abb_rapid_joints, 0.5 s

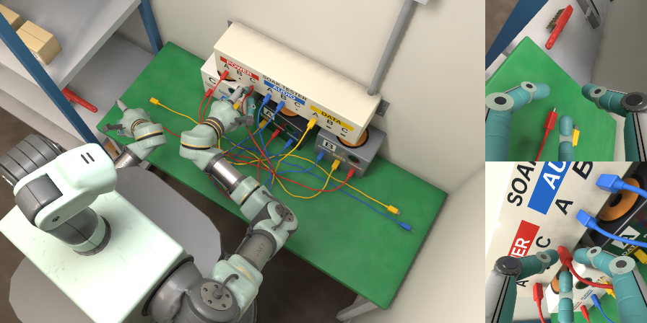R joints 44 -2 -82 91 5 -100 -69, 557 126 220, 93 10 -34, -34 -3 -94, 24, tips 0 -19 146, 18 10 146, -18 10 146. L joints -8 8 -1 108 -12 -108 -68, 339 444 69, 17 80 -57, 12 56 82, 45, tips 0 30 146, 27 -15 147, -26 -15 146. Torso joints 486. Base. Camera 60 -323 1372, 27 26 -93, 63 -77 -3
T_ROB_R: MoveAbsJ [43.5,-1.7,-82.3,90.7,4.8,-99.5,-69.3], vmax, fine, tool0;
T_ROB_R: g_MoveTo 23.9;
T_ROB_R: Set_thumb [0.0,-18.9,146.3];
T_ROB_R: Set_index [17.6,9.8,146.2];
T_ROB_R: Set_middle [-18.1,10.3,146.2];
T_ROB_L: MoveAbsJ [-8.2,8.0,-1.0,108.2,-11.9,-107.6,-68.3], vmax, fine, tool0;
T_ROB_L: g_MoveTo 44.8;
T_ROB_L: Set_thumb [0.0,30.0,146.3];
T_ROB_L: Set_index [26.7,-15.4,146.5];
T_ROB_L: Set_middle [-26.2,-15.5,146.4];
Set_torso [486.1];
Set_base [0.0,0.0,0.0];

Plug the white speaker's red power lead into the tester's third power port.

T_ROB_R: MoveAbsJ [42.8,-1.8,-84.9,88.9,-0.8,-98.5,-66.3], vmax, fine, tool0;
T_ROB_R: g_MoveTo 22.1;
T_ROB_R: Set_thumb [0.0,-17.8,146.2];
T_ROB_R: Set_index [16.2,9.4,146.2];
T_ROB_R: Set_middle [-15.7,9.1,146.4];
T_ROB_L: g_MoveTo 45.1;
T_ROB_L: Set_thumb [0.0,29.5,146.3];
T_ROB_L: Set_index [26.4,-15.3,146.4];
T_ROB_L: Set_middle [-25.9,-15.6,146.4];
Set_base [-0.1,0.0,0.0];
